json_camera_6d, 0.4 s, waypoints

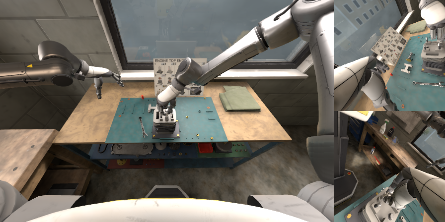R -1 9 573, 0 63 77, -91 32 -26, 0, tips 17 41 134, 17 62 135, 7 48 76, -11 43 68. L -285 -105 571, 0 64 77, -58 62 -52, 104, tips 8 13 132, 25 -115 134, 7 -115 134, -11 -116 130. Base. Head 0 50. Camera 670, 0 -64 -77
{"right": {"position": [-0.001, 0.009, 0.573], "rotation": [0.414, 0.704, -0.577, -0.910, 0.323, -0.259], "gripper": 0.000, "thumb": [0.017, 0.041, 0.134], "index": [0.017, 0.062, 0.135], "middle": [0.007, 0.048, 0.076], "ring": [-0.011, 0.043, 0.068]}, "left": {"position": [-0.285, -0.105, 0.571], "rotation": [0.814, 0.445, -0.373, -0.581, 0.625, -0.522], "gripper": 0.104, "thumb": [0.008, 0.013, 0.132], "index": [0.025, -0.115, 0.134], "middle": [0.007, -0.115, 0.134], "ring": [-0.011, -0.116, 0.130]}, "base": [0.000, 0.000, 0.000], "head": [-0.002, 0.873]}

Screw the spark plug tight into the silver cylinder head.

{"right": {"position": [-0.002, 0.009, 0.572], "rotation": [-0.509, 0.665, -0.546, -0.861, -0.390, 0.328], "gripper": 0.000, "thumb": [0.018, 0.050, 0.131], "index": [0.019, 0.053, 0.131], "middle": [0.007, 0.048, 0.071], "ring": [-0.011, 0.044, 0.063]}, "left": {"position": [-0.287, -0.105, 0.572], "rotation": [0.814, 0.444, -0.373, -0.580, 0.625, -0.522], "gripper": 0.104, "thumb": [0.008, 0.013, 0.132], "index": [0.025, -0.115, 0.134], "middle": [0.007, -0.115, 0.134], "ring": [-0.011, -0.116, 0.130]}, "base": [0.000, 0.000, 0.000], "head": [-0.001, 0.873]}
